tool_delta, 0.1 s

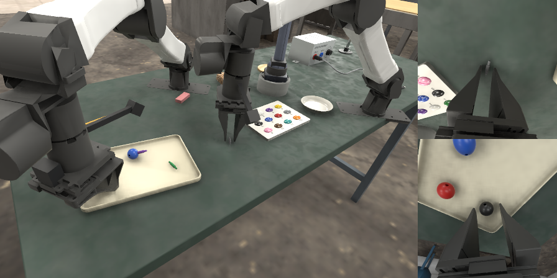R -165 353 313, 0 100 0, 92 0 -38, 39. L 73 360 475, -2 100 1, -100 -2 -1, 19. Camera 375, 4 61 79, 100 -6 0

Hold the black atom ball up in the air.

R500500500500500500500 L500500503500500500501
